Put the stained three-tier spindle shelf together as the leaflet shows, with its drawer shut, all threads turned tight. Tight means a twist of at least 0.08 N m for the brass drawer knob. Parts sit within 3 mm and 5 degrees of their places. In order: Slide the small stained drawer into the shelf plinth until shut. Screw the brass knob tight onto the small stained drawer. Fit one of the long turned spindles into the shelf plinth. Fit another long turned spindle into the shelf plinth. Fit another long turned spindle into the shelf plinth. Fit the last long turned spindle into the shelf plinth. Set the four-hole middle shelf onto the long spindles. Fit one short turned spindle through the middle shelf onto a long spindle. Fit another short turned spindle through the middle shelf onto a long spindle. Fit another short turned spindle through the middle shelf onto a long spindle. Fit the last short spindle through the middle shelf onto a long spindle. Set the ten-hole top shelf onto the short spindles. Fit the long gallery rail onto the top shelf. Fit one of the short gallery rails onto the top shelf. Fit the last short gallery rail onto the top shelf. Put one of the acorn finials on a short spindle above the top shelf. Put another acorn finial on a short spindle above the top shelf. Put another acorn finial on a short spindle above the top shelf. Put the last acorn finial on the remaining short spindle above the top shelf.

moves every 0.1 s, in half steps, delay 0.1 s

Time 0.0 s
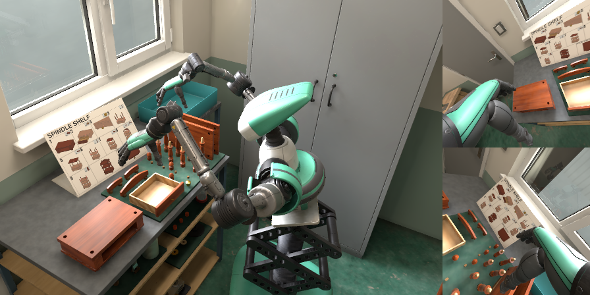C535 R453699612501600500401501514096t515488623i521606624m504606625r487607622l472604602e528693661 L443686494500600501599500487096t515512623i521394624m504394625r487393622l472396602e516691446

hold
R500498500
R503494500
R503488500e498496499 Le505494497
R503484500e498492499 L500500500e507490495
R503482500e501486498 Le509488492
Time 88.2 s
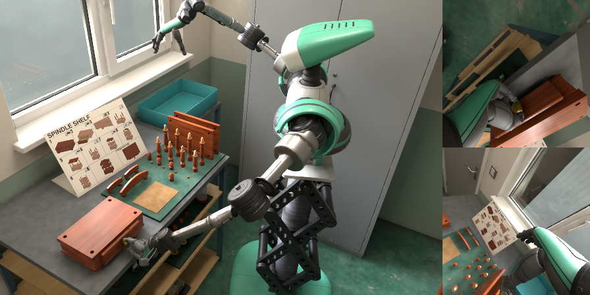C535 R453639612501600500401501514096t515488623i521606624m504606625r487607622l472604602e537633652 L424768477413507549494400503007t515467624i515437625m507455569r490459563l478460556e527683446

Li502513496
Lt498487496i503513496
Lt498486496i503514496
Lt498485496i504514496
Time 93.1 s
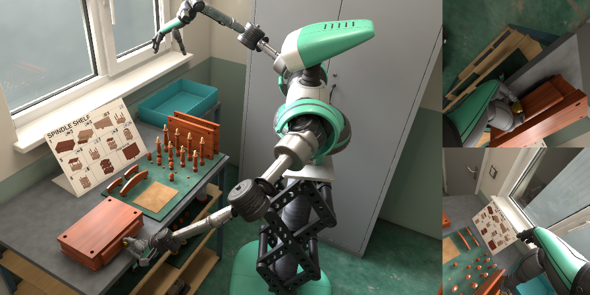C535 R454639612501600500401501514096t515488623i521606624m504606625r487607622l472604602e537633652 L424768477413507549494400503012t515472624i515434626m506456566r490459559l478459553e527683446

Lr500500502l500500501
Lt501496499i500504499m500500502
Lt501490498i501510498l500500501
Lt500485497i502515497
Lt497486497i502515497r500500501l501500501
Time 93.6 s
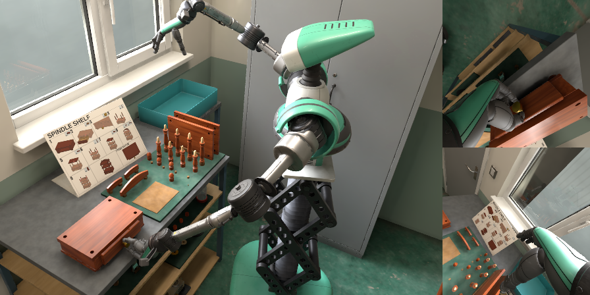C535 R453639612501600500401501514096t515488623i521606624m504606625r487607622l472604602e537633652 L424768477413507549494400503007t517468623i515437625m506456568r490459561l478459555e527683446

Lm500500501
Li503514496
Lt498486496i504514495
Lt498485496i504515495
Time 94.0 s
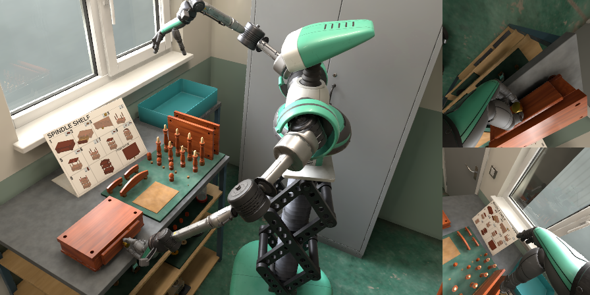C535 R453639612501600500401501514096t515488623i521606624m504606625r487607622l472604602e537633652 L424768477413507549494400503006t513468624i517438626m507456569r490459562l479459555e527683446

Lt498484496i504515495
Lt499484497
Lt500483497i502515496
Li500516496
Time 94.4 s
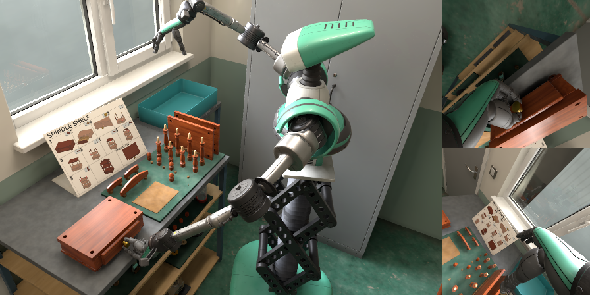C535 R454639612501600500401501514096t515488623i521606624m504606625r487607622l472604602e537633652 L424767477413507549494400503003t508465625i524440626m507456569r490459562l479459555e527683446

Lt504487498i499513497
Lt502492498i499508497
Lt497498499i502501499
Lt494500499i503498499m500500501
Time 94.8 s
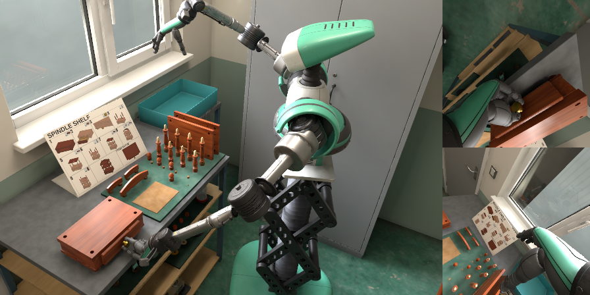C535 R454639612501600500401501514096t515488623i521606624m504606625r487607622l472604602e537633652 L424768477413507549494400503001t506465625i527442626m507456569r490459562l479459555e527683446

Lt497502500i500496500
Lt504505500i495494500
Lt511507500i490493500
Lt513506500i489495500
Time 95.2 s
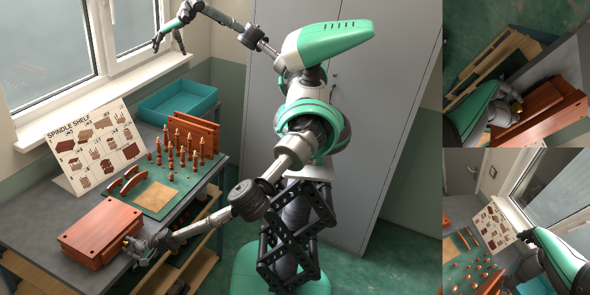C535 R453639612501600500401501514096t515488623i521606624m504606625r487607622l472604602e537633652 L424768477413507550494400503007t504468624i525437626m506456570r490459562l479459555e527683446

Lt499499500i501501500
Lt501501500i497500500m500501503r500500502l500500501
Lt503502500m500501504l500502503
Lt506498500i494499500r500501504l500502504
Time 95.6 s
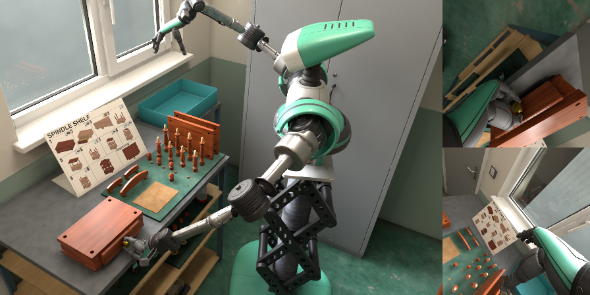C535 R454639612501600500401501514096t515488623i521606624m504606625r487607622l472604602e537633652 L424768477413507549494400503011t512471624i518434626m506457573r490459563l478460557e527683446

Lt504494500i498505500
Lt501495500
Lt501500500i500507500
Lt501496499i501506498
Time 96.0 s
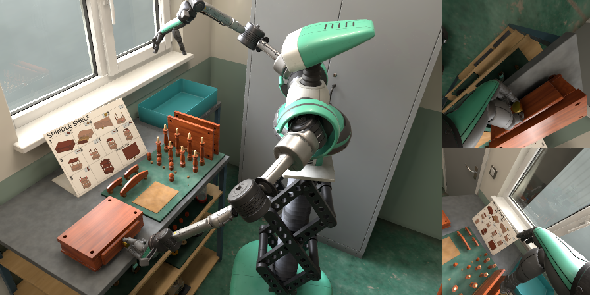C535 R454639612501600500401501514096t515488623i521606624m504606625r487607622l472604602e537633652 L424768477413507549494400503008t515470625i515437627m507457574r490460566l478461560e527683446

Lt501491498i501509497m500500498r500500498l501499498
Lt501486496i502512496m500500497r500500497
Lm500500497r500500497l501499497
Lt501488496i502512496m500500497r500500497
Lm500500497r500500497l500500498
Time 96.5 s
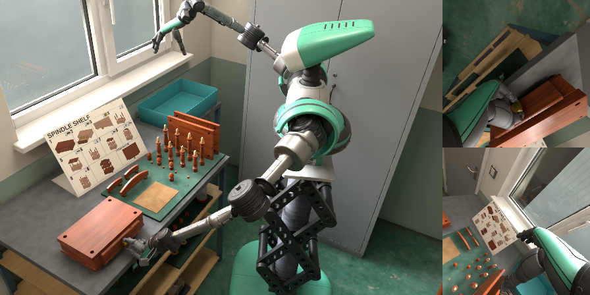C535 R454639612501600500401501514096t515488623i521606624m504606625r487607622l472604602e537633652 L424767477413507549494400503005t515467624i515438626m507457571r490460563l479460557e527683446

Lm500500497r500500497l500500498
hold
Lt501489497m500500497r500499497l500499498
hold
Lm500500497r500499497l500499498
hold
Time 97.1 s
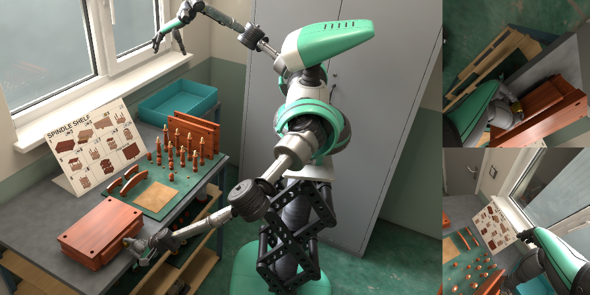C535 R453639612501600500401501514096t515488623i521606624m504606625r487607622l472604602e537633652 L424768477413507549494400503006t515467624i516438626m507456565r490459558l478459553e527683446

Lm500499498r500499498l500499498
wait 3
Lt501491497i501509497m500500501r500500501l500500501
Lt500502500i500498500m500500502r500501502
Lt500505500i500495500m500500503l500501502
Lr500500502
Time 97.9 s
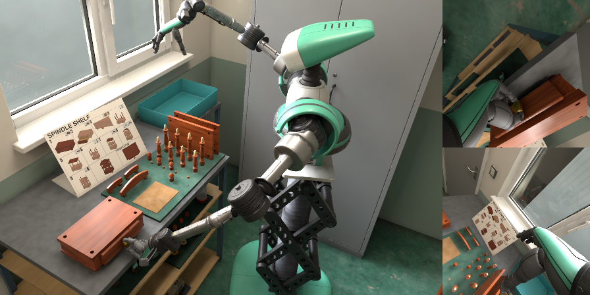C535 R453639612501600500401501514096t515488623i521606624m504606625r487607622l472604602e537633652 L424768477413507549494400503008t515469624i515436626m507455565r490459558l478458552e527683446

Lt501503500i499498500m500500502r500500502l501501502
Lm500500502r500500502
Lr500500502
Lt501496499i501504499m500500502l500500501
Lt501489498i502511498
